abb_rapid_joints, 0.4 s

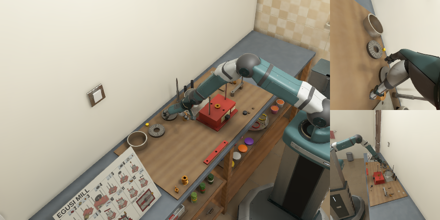R joints 78 60 84 -5 -25, 200 -656 85, -23 -15 -96, 53 -85 0, 96, tips 15 -12 123, 24 106 124, 7 106 125. Torso joints 739. Base. Camera 1074 188 1378, -48 -51 -71, -67 74 -8
MoveAbsJ [77.9,60.5,84.2,-4.5,-25.5], vmax, fine, tool0;
g_MoveTo 96.0;
Set_thumb [14.7,-12.3,123.0];
Set_index [23.6,105.9,124.3];
Set_middle [6.6,106.5,125.0];
Set_torso [738.5];
Set_base [0.0,0.0,0.0];

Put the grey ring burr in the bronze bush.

MoveAbsJ [73.7,66.4,71.2,2.6,-25.6], vmax, fine, tool0;
Set_thumb [14.7,-12.2,123.0];
Set_index [23.5,105.5,124.4];
Set_middle [6.5,106.3,125.4];
Set_base [-0.2,0.0,0.0];
